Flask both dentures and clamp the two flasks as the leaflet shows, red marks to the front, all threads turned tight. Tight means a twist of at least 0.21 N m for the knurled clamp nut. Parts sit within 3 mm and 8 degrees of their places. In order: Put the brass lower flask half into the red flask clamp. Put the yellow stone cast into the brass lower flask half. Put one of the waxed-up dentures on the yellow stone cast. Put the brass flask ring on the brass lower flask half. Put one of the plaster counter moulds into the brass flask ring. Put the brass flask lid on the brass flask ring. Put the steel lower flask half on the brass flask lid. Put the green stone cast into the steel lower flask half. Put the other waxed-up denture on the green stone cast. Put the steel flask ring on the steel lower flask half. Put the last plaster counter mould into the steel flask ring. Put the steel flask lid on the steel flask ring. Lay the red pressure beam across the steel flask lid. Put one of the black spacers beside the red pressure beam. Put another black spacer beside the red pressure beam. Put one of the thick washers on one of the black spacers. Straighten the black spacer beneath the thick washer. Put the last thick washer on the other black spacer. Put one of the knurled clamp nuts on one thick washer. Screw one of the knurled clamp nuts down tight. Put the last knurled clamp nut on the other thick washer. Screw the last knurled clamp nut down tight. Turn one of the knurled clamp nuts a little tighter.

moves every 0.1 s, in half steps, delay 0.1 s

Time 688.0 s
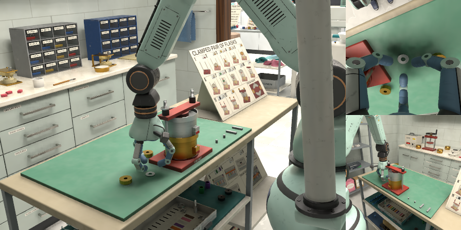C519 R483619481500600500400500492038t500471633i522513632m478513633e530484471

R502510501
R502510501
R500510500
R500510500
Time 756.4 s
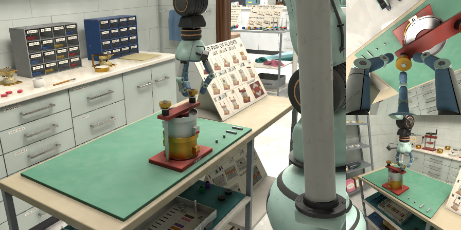C519 R515576521500600500400500493046t500469646i526515646m473515647e566467468

R500500500500388500500
R500500500500388500500
R500500500500388500500
R500500500500388500500
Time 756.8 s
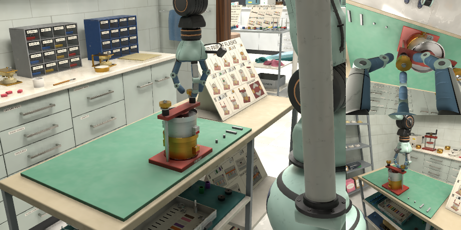C519 R515576521500600500438500421046t500469646i526515646m473515647e566467468

R500500500500388500500
R500500500502388501500
R500500500502390501500
R501500498500396500500
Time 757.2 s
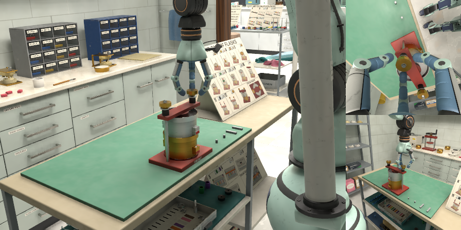C519 R515576521500600500517500401046t500469646i526515646m473515647e566467468

R500500500500434500500
R500500500500476500500
hold
hold
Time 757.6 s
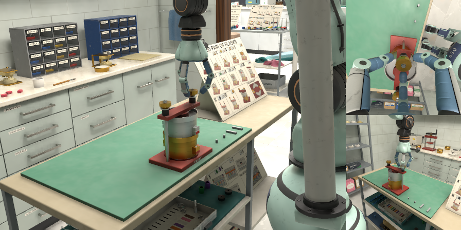C519 R515576521500600500554500416046t500469646i526515646m473515647e566467468

hold
hold
hold
R500502500
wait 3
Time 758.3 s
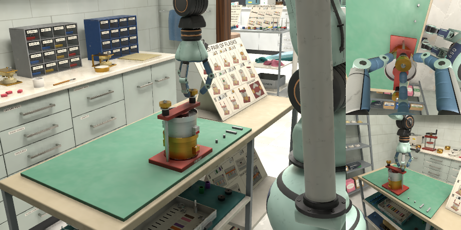C519 R515576521500600500554500416046t500469646i526515646m473515647e566467468

Rt500512500i490494500m510494500
R500500500500502500500
R500500500500504500500t500505500i496497500m505497500
R500500500500514500500t500503498i495497497m506497497
R500500500500552500500t500509495i488493493m512493493
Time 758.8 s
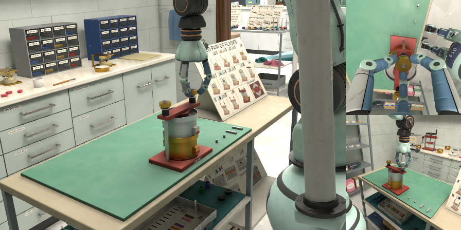C519 R515576521500600500552500414031t500477647i520512647m479512647e566467468

R500500500500590500500t500515493i481490490m518489490
R500500500500606500500
R500498500500612500500
R500498500500612500500
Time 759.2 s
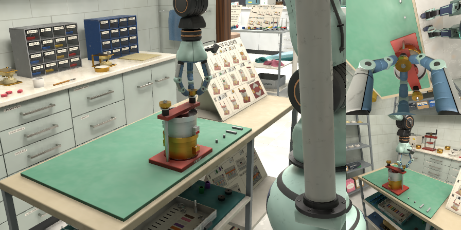C519 R515576521500600500488500401028t500479646i519510646m481512646e566467468

R499498502500610500500m516488491
R499498502500612500500
R500498500500612500500
R499498502499612502500
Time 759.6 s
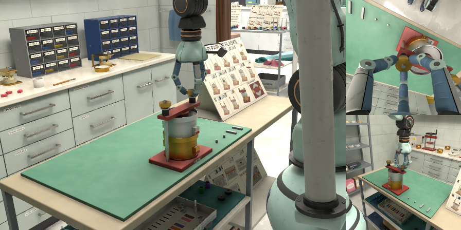C519 R515576521500600500419500442028t500479646i519510646m481512646e566467468

R499498502499612502500
R499498502500612500500
R499498502500612500500
R500498500500612500500i482492491m514488491
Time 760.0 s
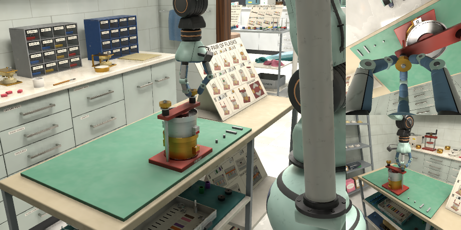C519 R515576521500600500402500522027t500478646i519510646m482511646e566467468

R500498500499610502500
R501498503499612502500
R501498503500614500500
R500498500500612500500
